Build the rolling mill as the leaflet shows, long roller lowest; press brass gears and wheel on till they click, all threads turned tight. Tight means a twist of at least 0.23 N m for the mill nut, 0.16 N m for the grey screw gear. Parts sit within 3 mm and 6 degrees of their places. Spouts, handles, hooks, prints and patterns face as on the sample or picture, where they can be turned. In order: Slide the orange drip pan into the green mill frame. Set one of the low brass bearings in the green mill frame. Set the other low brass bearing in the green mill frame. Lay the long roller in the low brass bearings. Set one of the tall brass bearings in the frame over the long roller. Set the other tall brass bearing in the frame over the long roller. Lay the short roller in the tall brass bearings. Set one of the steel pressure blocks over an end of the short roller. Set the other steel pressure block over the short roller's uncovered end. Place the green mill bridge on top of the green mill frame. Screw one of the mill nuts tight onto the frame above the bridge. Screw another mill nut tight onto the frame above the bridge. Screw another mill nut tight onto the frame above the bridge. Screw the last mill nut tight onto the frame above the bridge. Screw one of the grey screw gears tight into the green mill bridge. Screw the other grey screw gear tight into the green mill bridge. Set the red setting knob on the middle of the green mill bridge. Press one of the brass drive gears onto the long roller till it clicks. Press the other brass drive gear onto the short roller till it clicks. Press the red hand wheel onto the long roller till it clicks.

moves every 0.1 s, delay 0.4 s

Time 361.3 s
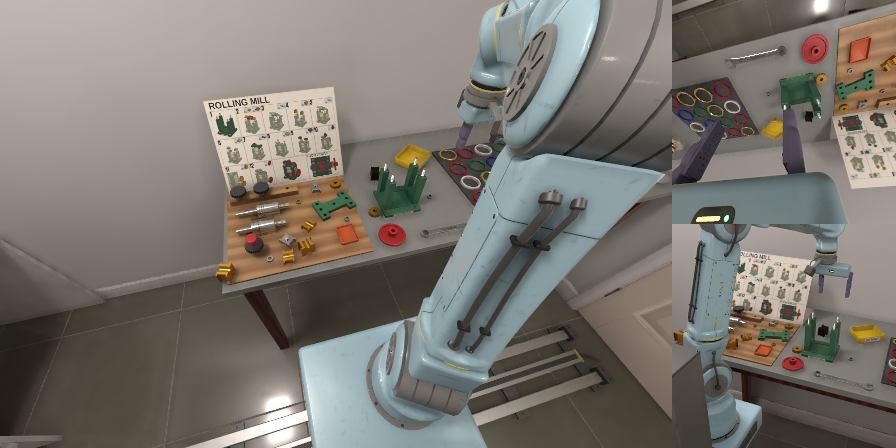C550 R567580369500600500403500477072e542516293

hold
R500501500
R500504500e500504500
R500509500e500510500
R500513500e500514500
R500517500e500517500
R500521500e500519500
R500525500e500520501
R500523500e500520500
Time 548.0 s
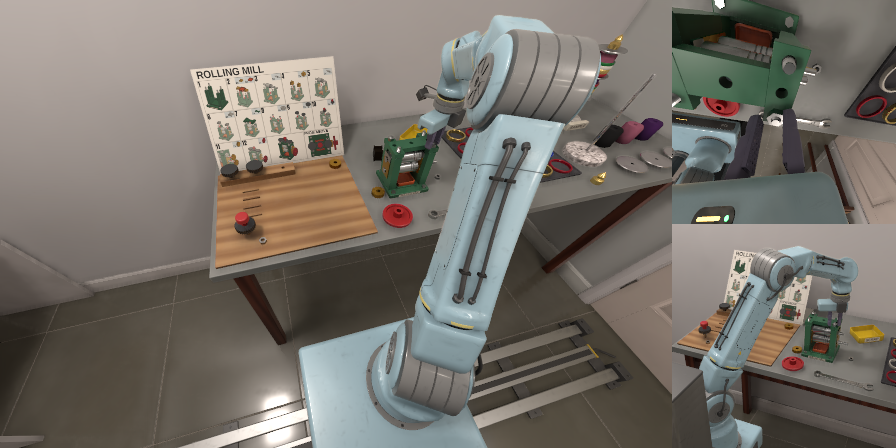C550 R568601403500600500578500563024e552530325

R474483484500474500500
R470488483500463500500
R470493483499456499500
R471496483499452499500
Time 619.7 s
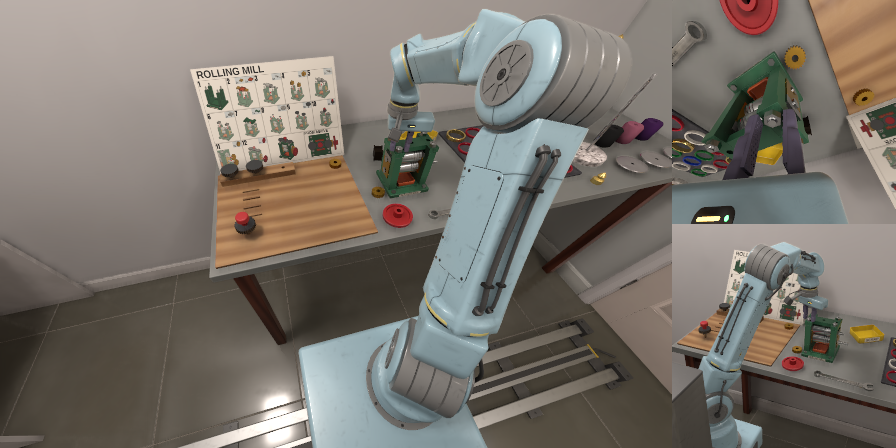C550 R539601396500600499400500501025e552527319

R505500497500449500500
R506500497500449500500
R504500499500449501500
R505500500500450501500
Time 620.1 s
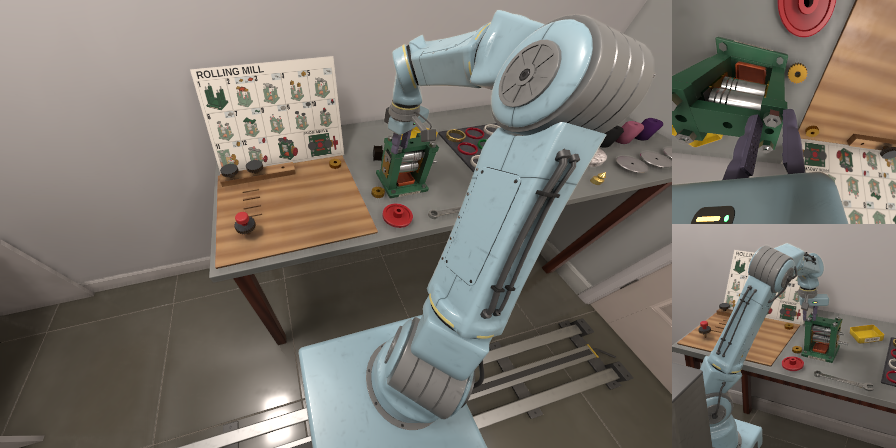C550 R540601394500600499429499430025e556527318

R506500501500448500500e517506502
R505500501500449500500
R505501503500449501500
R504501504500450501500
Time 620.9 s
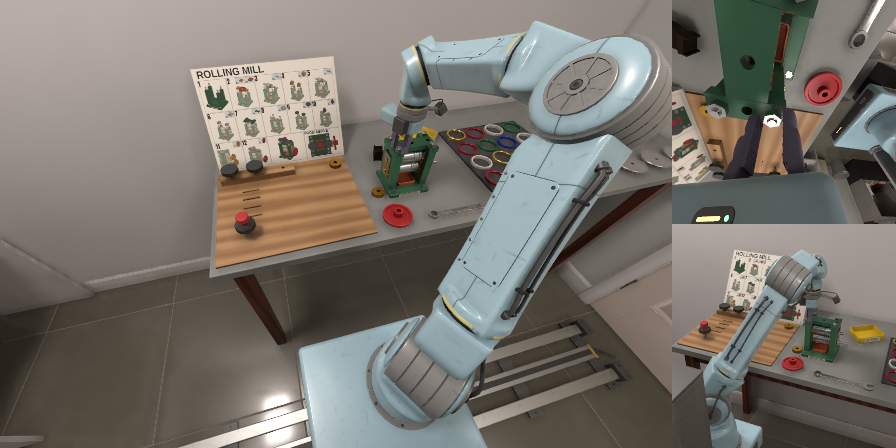C550 R544601394500600499569499428025e569531318

hold
hold
hold
R500500499500514500500
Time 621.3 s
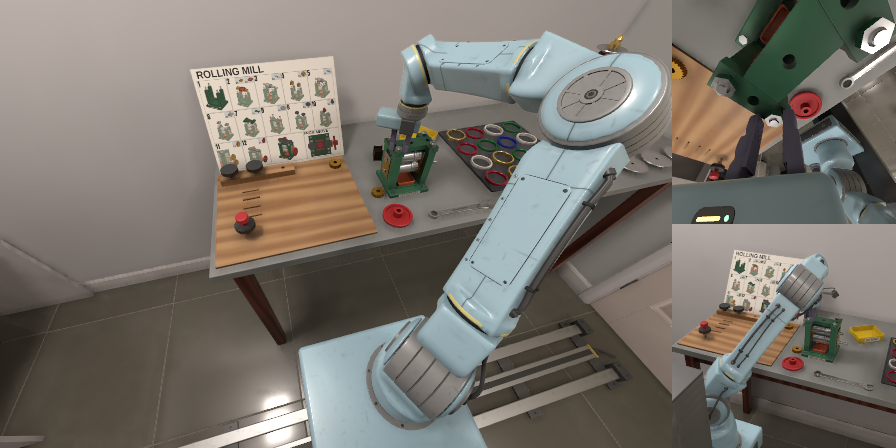C550 R544601395500600499594500465020e576536321

R499500498500535500500
R498500497500548500500
R498500498500551500500
R498500498500552500500e488492496
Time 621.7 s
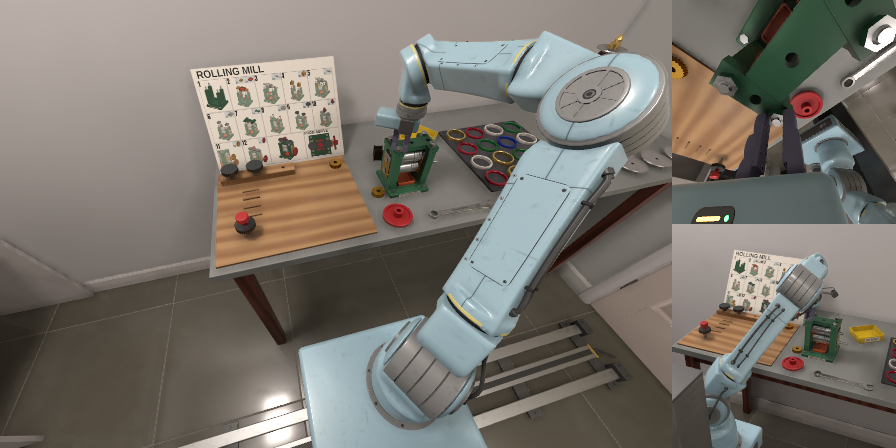C550 R544601395500600499593500462016e575536322

R497500499500553499500
R497500500500552499500
R497500500500552499500
R497500501500551499500e487496499
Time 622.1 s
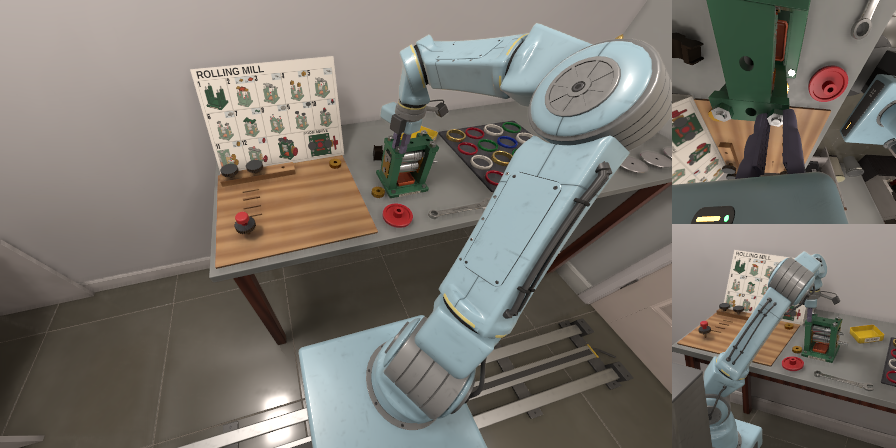C550 R543601394499600499546499411016e570533320

R497500501499551499500
R498500502499552499500
R498500503500552499500
R499500503500552500500
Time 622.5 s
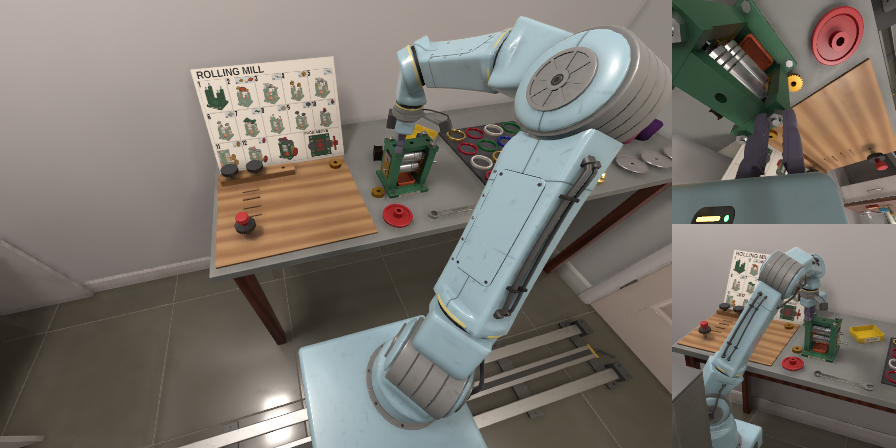C550 R541601394499600499468499405016e564529318

R499500503500552500500
R500500503500552499500e492499503
R501500503499553499500
R501500503499552500500
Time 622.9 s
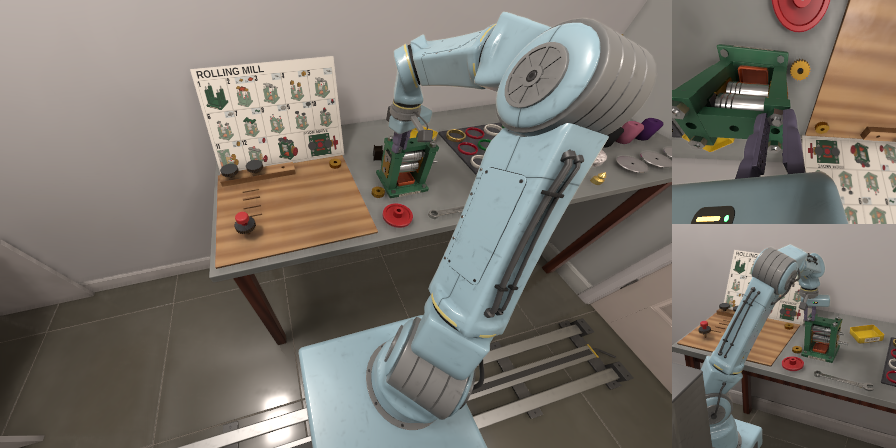C550 R540601395500600499410499456016e558528319

R502500503500553500500
R503500503500555500500
R503500502500555500500
R503500502500553499500
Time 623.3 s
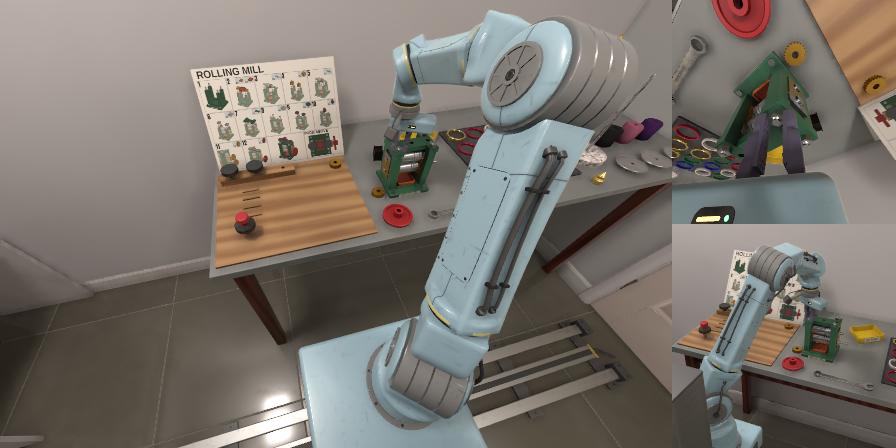C550 R540601397500600499406500533016e554527319

R504500501499553499500e494500501
R504500500499554500500
R504500499500555500500
R504500499500553500500
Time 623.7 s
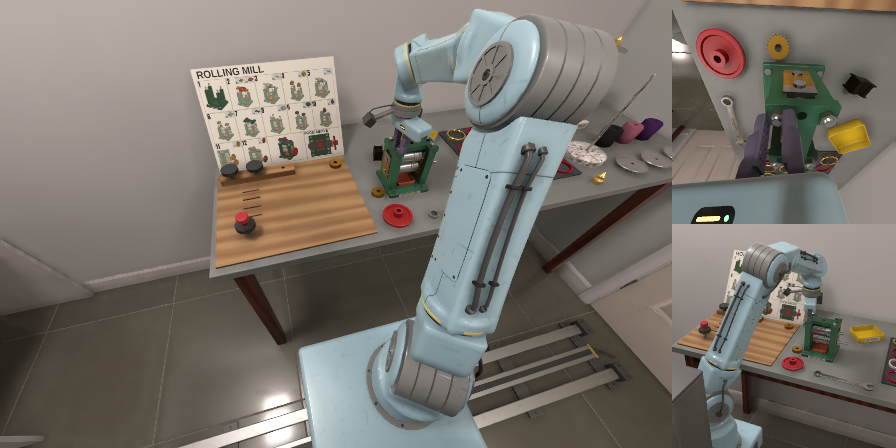C550 R541601398500600499461500592016e549527320

R503500498500552500500
R503500498500551499500
R502500497500552499500
R502500497500551500500e494499497
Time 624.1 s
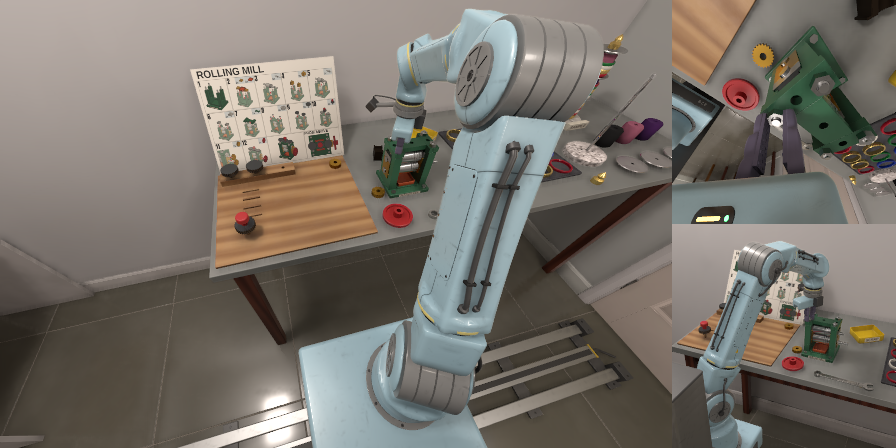C550 R543601398500600499541501591016e545526320

R501500497500552500500
R500500497500545500500
R500500498500525500500
hold
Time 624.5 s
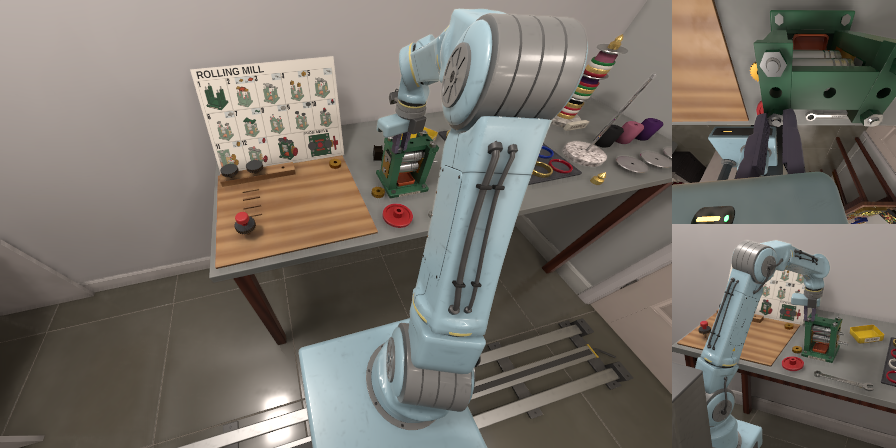C550 R544601397500600499594500535016e541525319

R500500500500501500500
hold
hold
R500500500500500500510
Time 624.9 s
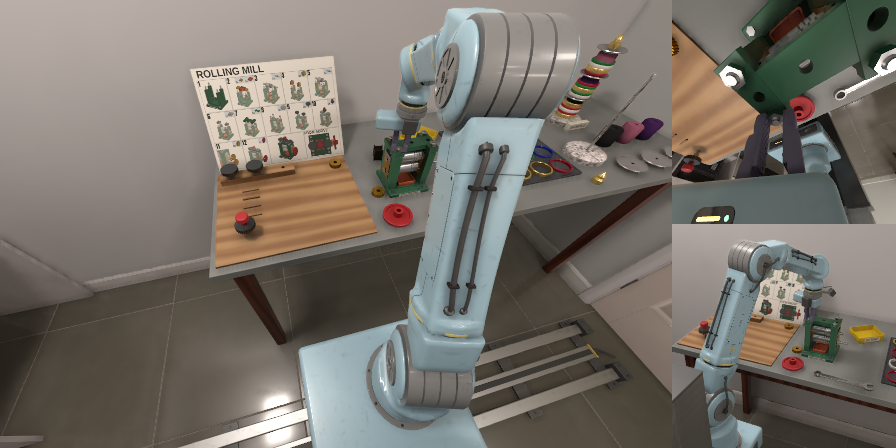C550 R544601396500600499599500484016e538525318

R500500500500500500509
hold
hold
R501500501500494500500
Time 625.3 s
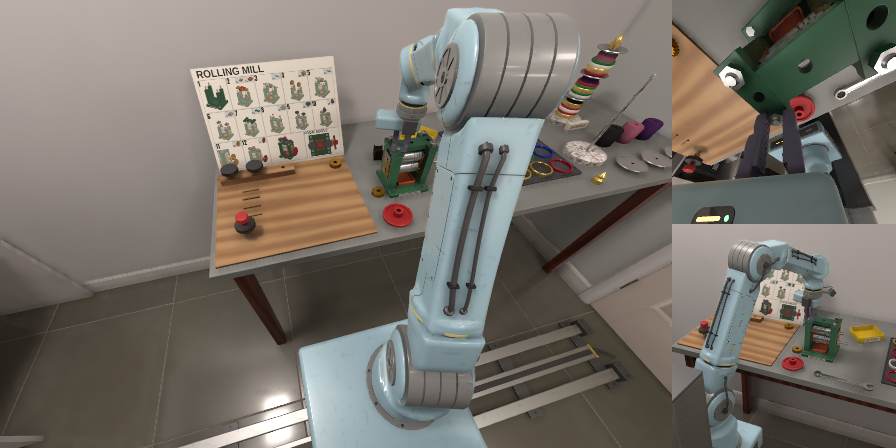C550 R544601396500600499599500483016e538525318

R503500502500477500500
R503500504500461500500
R501500505500455500500e511502504
R499500505500454500500
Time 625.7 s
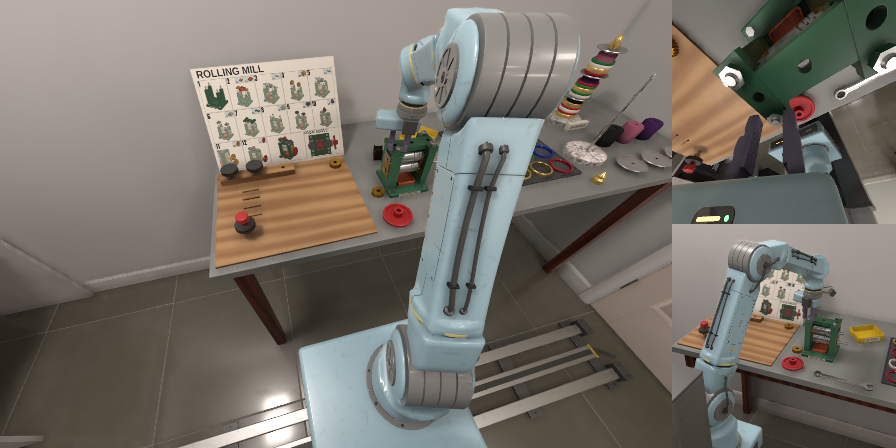C550 R544601396500600499599500485025e538525318

R498500504500455500500
R496500503500460500500
R497500500500477500500
R498500497500493500475
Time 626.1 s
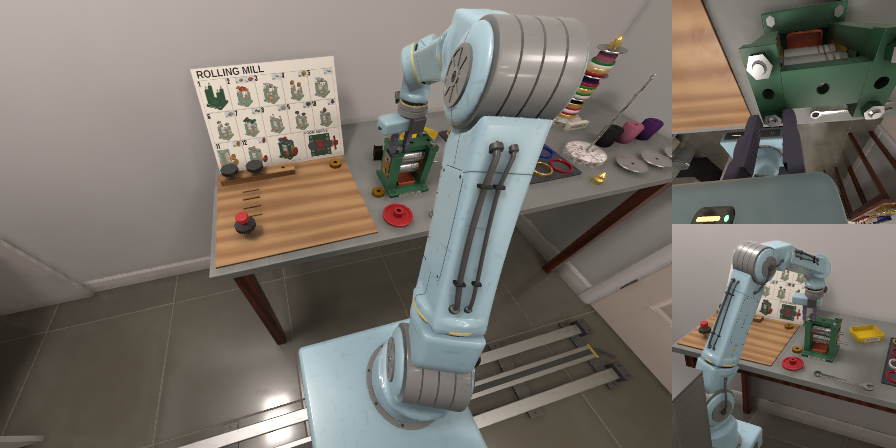C550 R545601397500600499591500541025e541526319

hold
R499500499
hold
hold
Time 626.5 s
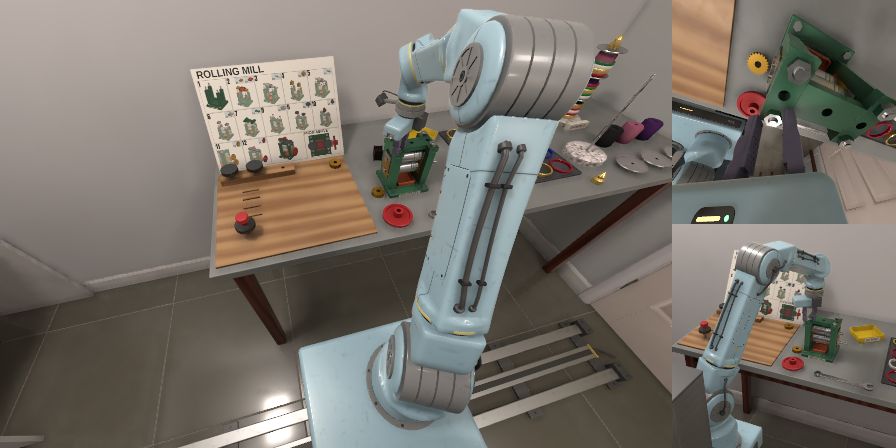C550 R543601398500600499563501578025e544526320

hold
R500500500500502500500
R500500500500506500500
R500500500500510500500
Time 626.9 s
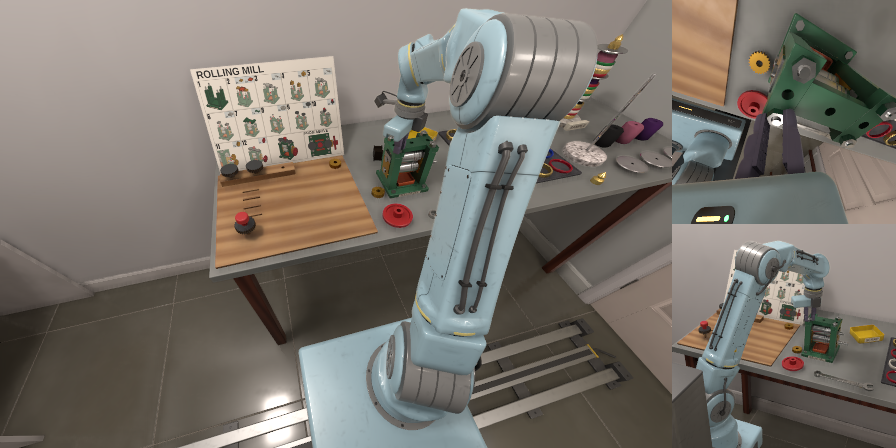C550 R543601397500600499563500578016e543526319

R500500500500512500500
R500500500500512500500
R500500500500512500500
R500500500500512500500
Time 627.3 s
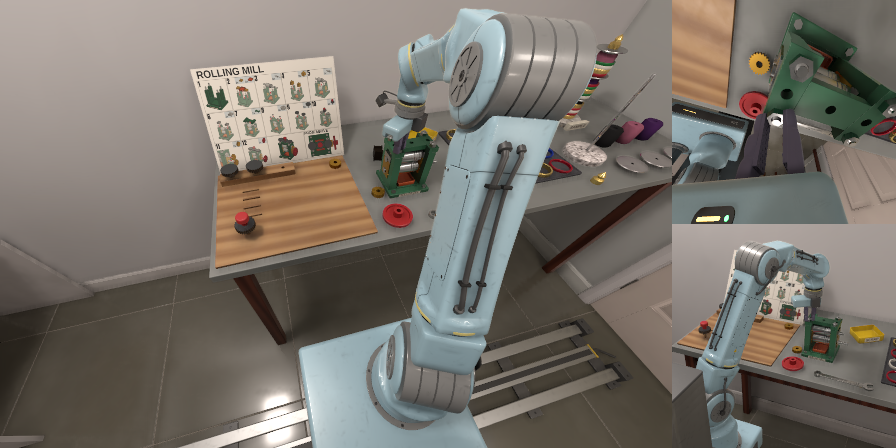C550 R543601397500600499568500573016e543526319

R500500500500509500500
R500500500500506500500
R500500500500498500500
hold
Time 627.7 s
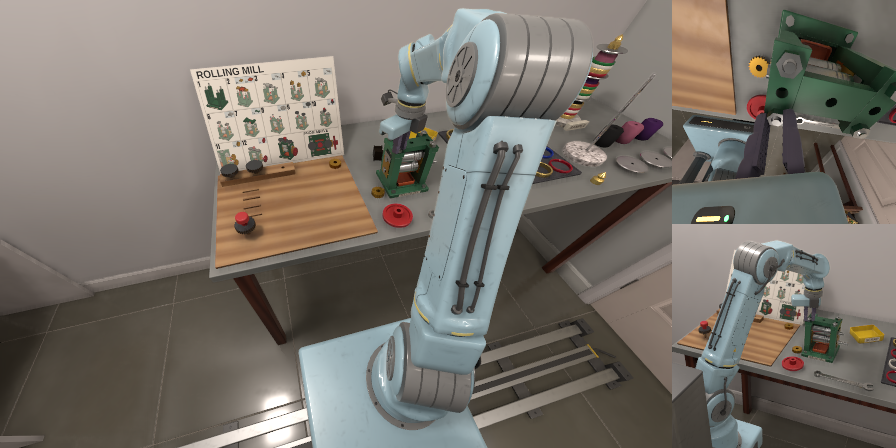C550 R543601397500600499579500561016e542526319

hold
R500500500500500500500
hold
R500500500500500500510
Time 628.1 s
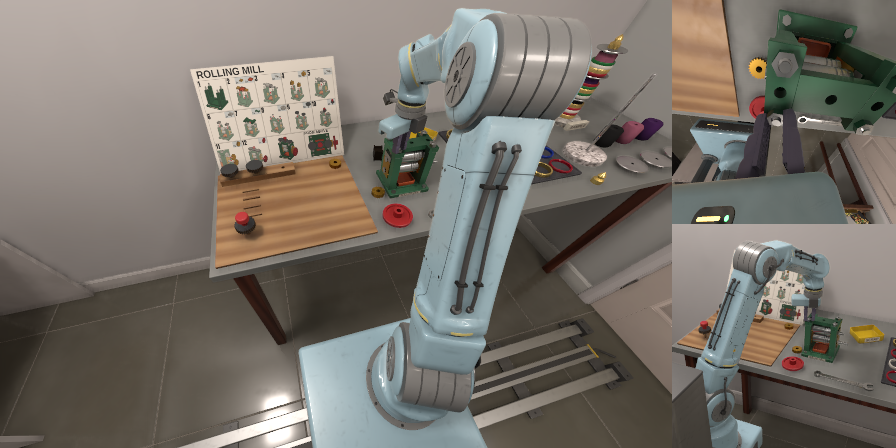C550 R544601397500600499581500558016e542525319

R500500500500500500508
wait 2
R500499500
R501496501
R500491501
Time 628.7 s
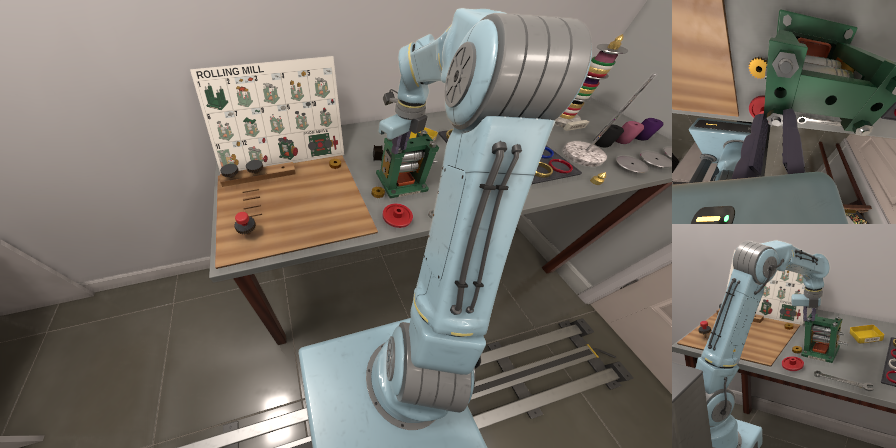C550 R544601397500600499581500558024e542525319

R498485501
R490482501500497500537
R478485502500492500500
R465490503500484500500
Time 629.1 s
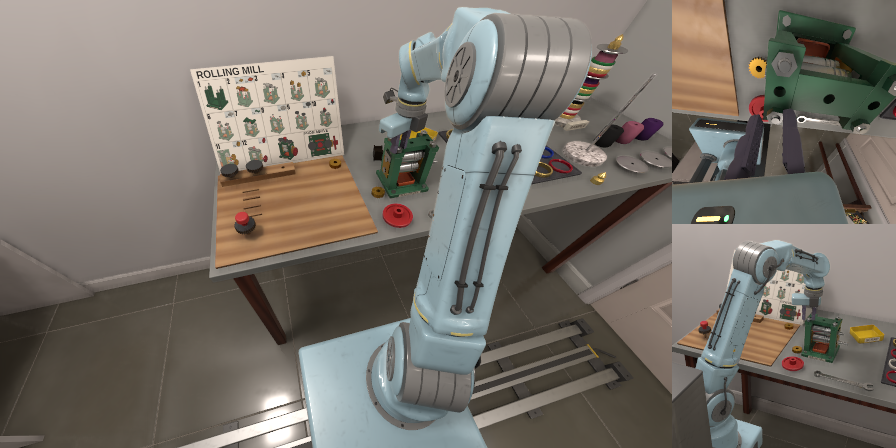C550 R544600397500600499581500558024e542525319

R456493504500474500500
R450497504500465500500
R446500505500459500500
R442503505500455500500
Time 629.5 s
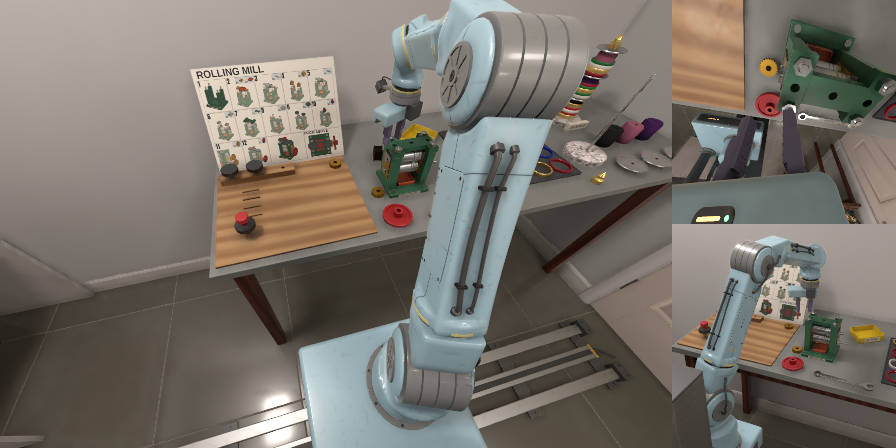C550 R537593398500600499576500565039e540525318

R442505505500455500500e488511519
R443507505500455500500
R443509506500454500500
R442511505500454500500
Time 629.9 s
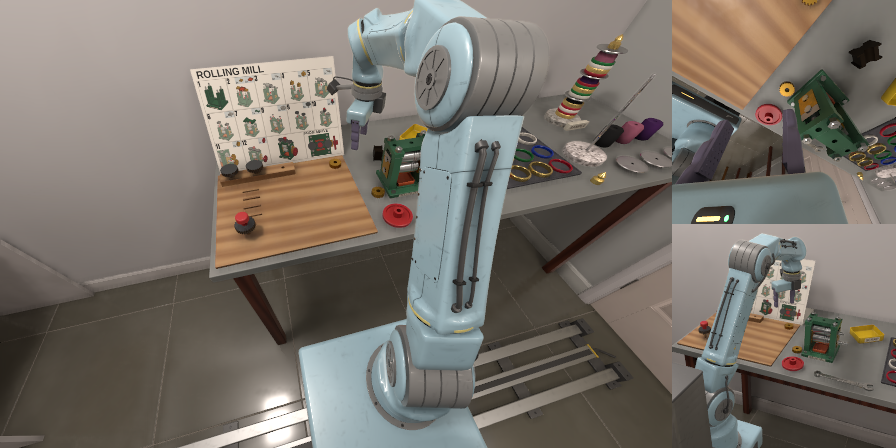C550 R514592400500600500529500596061e535527321

R443513505500455501500
R444514504500455501500
R444515505500455500500
R445517505500455500500
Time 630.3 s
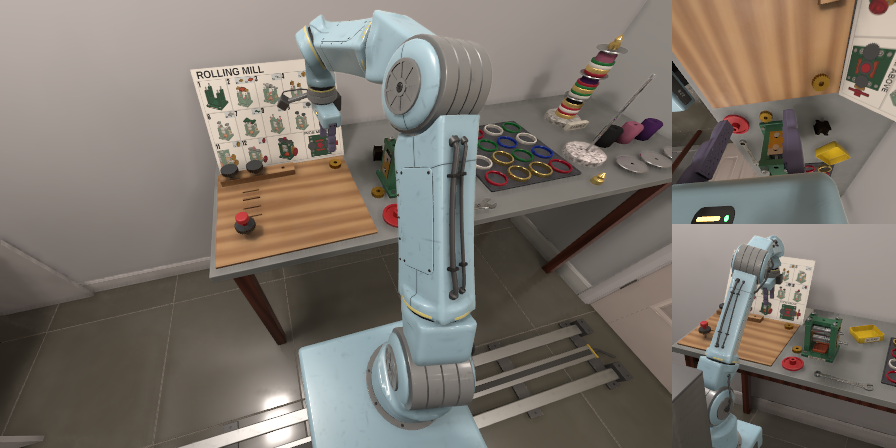C550 R489595403501600499461501592061e528532330

R446519505500455500500e467534521
R448520504500457500500e465536518
R451521504500459501500e462537513
R456520504500466501500e462537508
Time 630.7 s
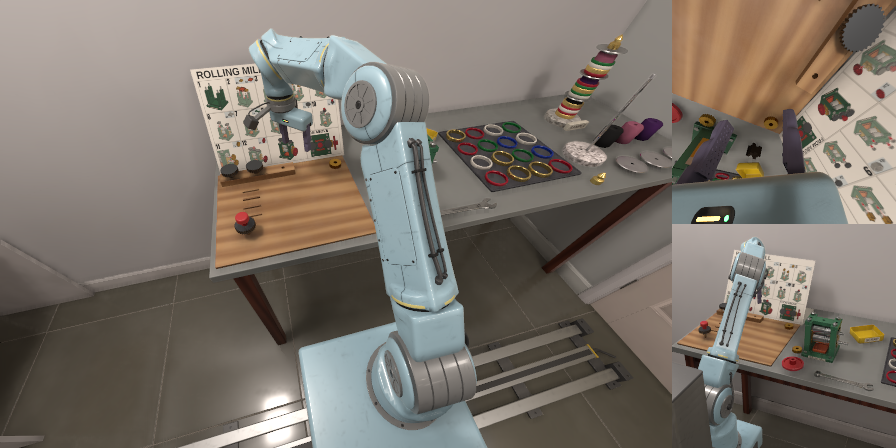C550 R464602405501600499411501546061e516543340

R463519503501476500500e465535505
R471517502501485500500e471529503
R481513502
R490509502500498500500
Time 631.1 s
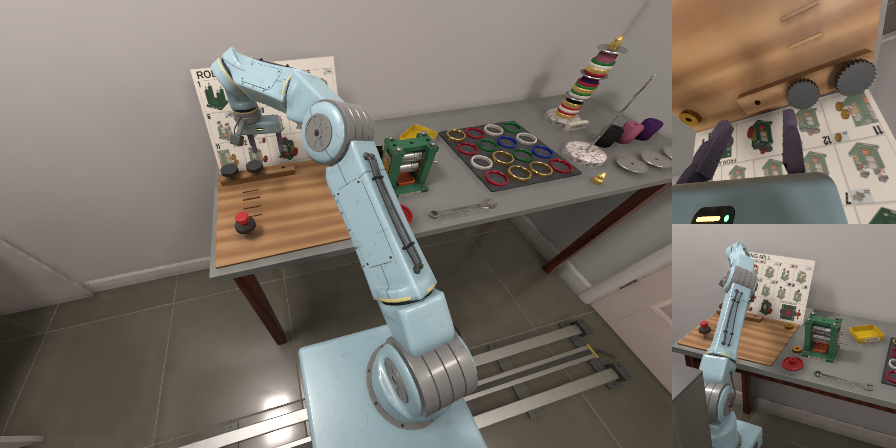C550 R441611407500600499401500483061e500559348

R496504500
hold
hold
hold
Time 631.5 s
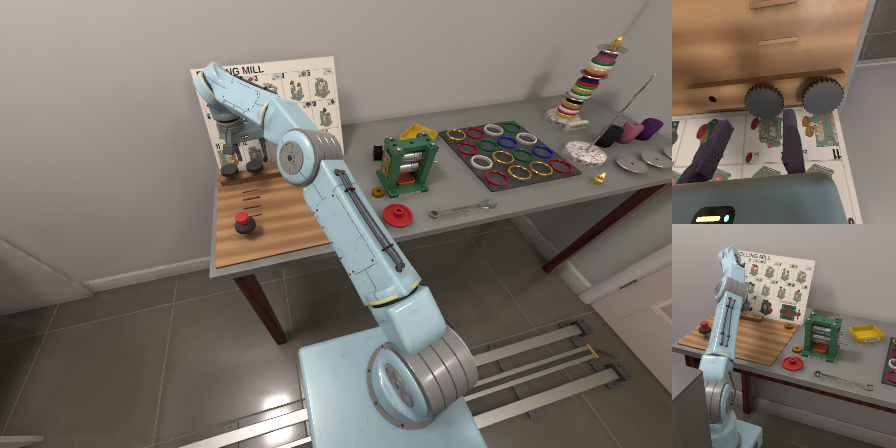C550 R430618408501600499407501464061e487572350

R502503501
R502508502500500501500
R502512502
R501514501
R501513500
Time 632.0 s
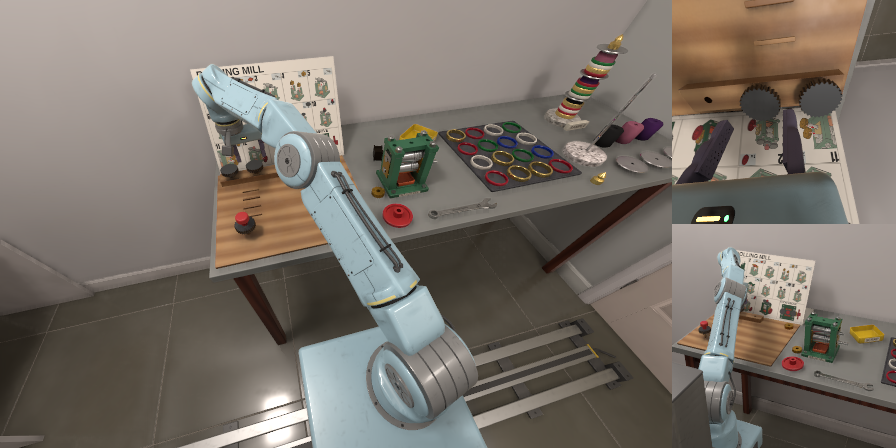C550 R430618408501600499407501464061e486573350

R501511500
R502507500
R501506501500500500460
R501503501500500500460
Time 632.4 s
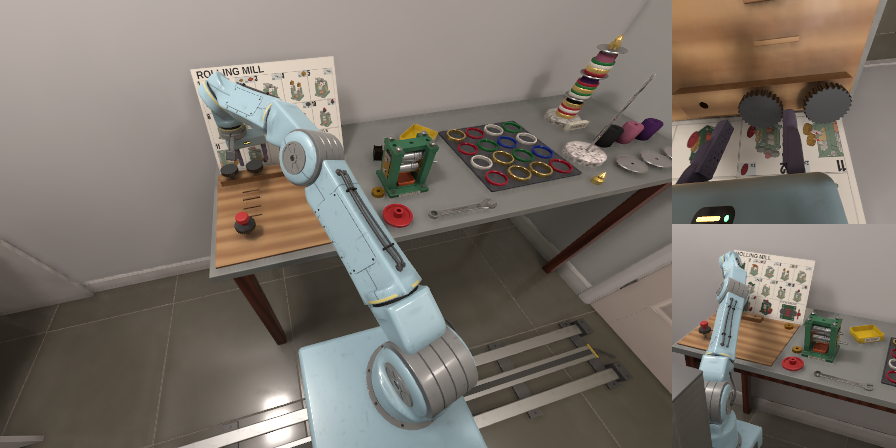C550 R430623409500600500407500464061e488573351

R500502500500500500460
R500500499500500500460
R500500499500500500490
R500500500500500500490
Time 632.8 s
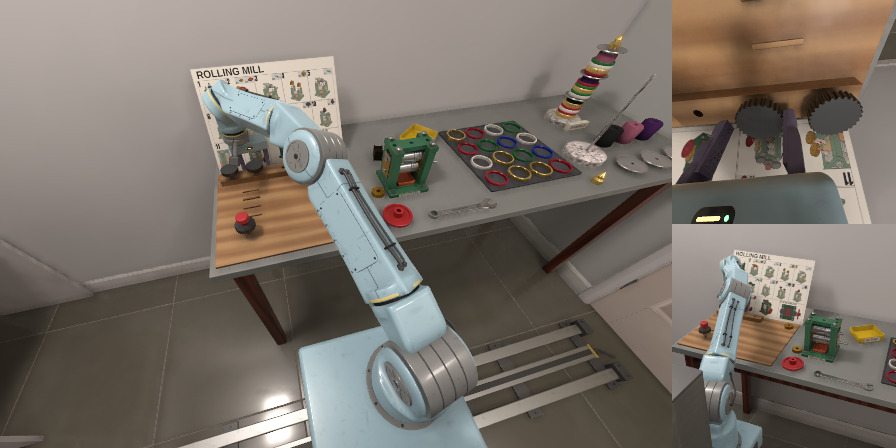C550 R431626409500600500407500464060e489573352

R500499500500500500490
R500495500
R500489500
R500484500
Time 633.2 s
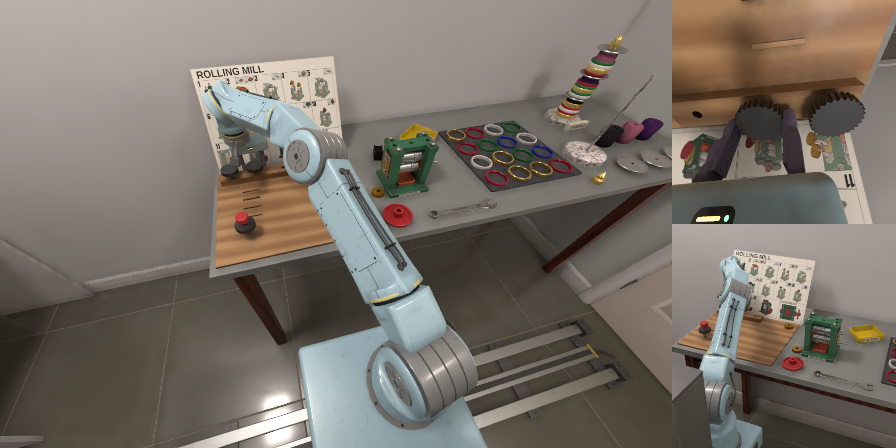C550 R431627409500600500407500464048e490573352

R501482500
R508480500500499500500
R516479500500495500500
R528478500500486500500
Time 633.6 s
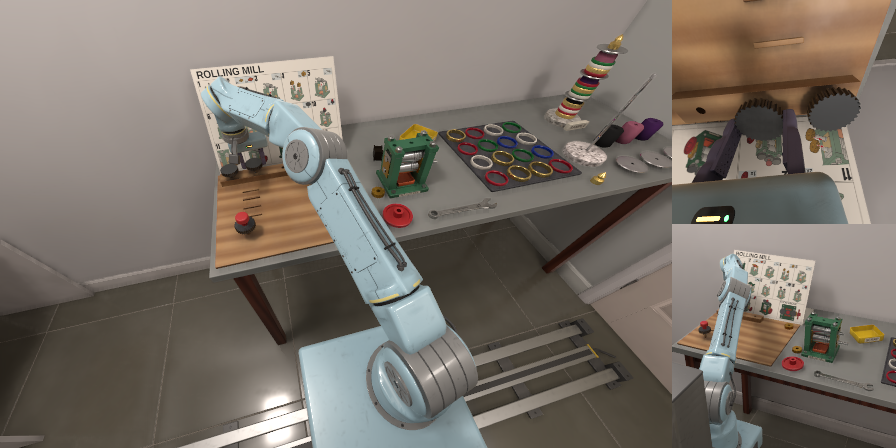C550 R431624409500600499407500464048e489573352

R538477499500477499500
R547476499500469499500
R551477499500463500500e549469496
R555478499500460500500e552472494
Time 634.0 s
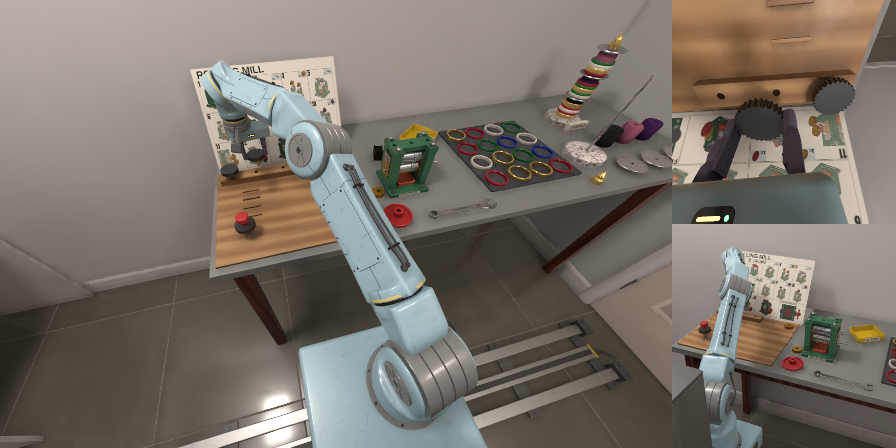C550 R436615409500600499409500458048e491568350

R555480499500461500500
R555482498500461500500
R558482499500460500500
R557483499500459500500
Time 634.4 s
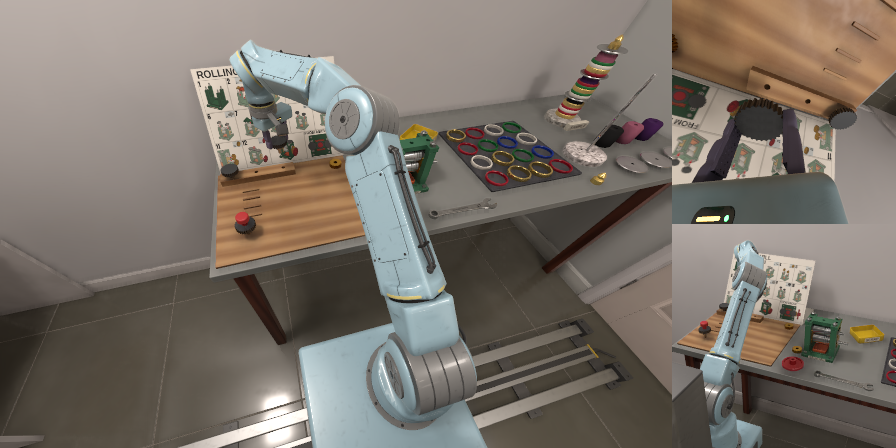C550 R457605408500600499440499420048e510554349

R557485499500459500500
R557487499500461500500e540489487
R555488499500462500500e538492487
R556489499500462500500e536493486
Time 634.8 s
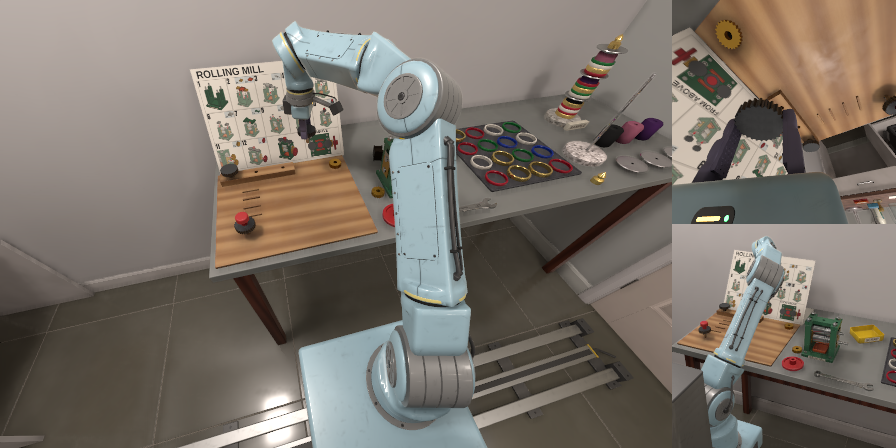C550 R482598408500600499496499400048e530544344

R556490499501464500500e533494485
R556492499500474500500e530495484
R555493499500486500500e526496485
R556494499e525496486
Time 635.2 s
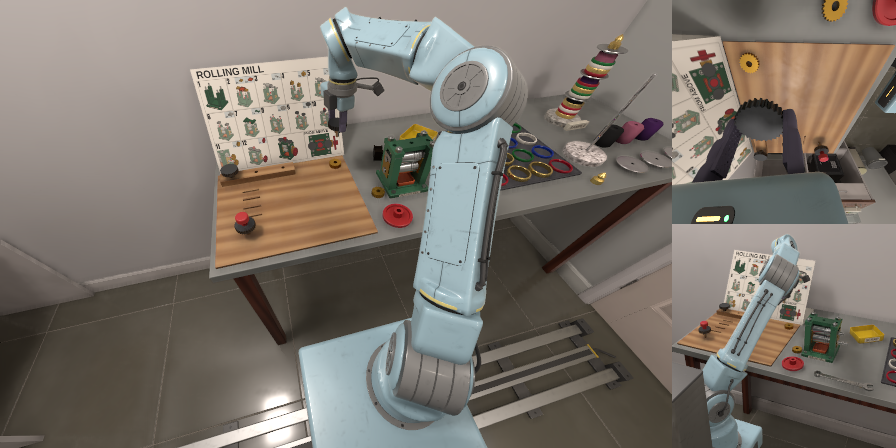C550 R507592407500600499553499415048e547539338

R557494499500499500500e524498486
R559496499
R558498499
R553501499
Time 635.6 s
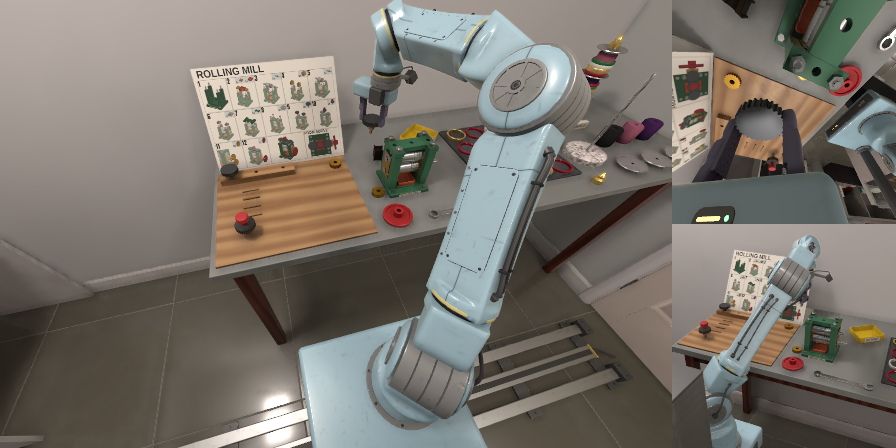C550 R531589406500600500578500437048e560537331

R545503499
R532504500
R519504500
R508503500
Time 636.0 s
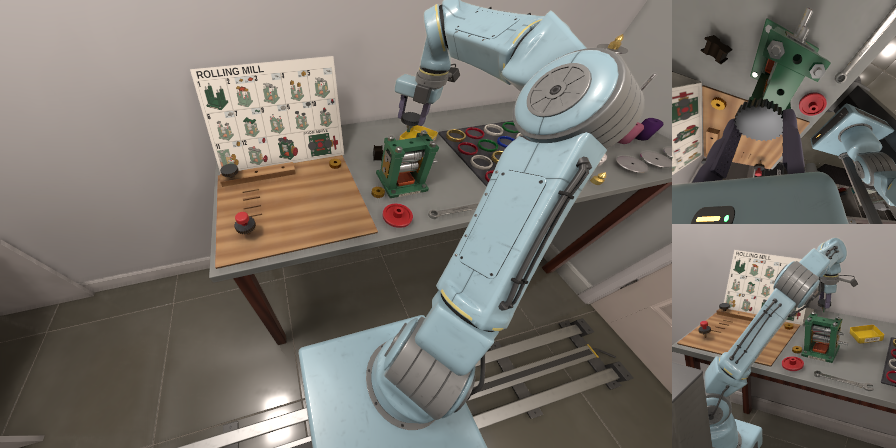C550 R557588405499600499578500437048e570536326

hold
hold
hold
R500500500500498500500
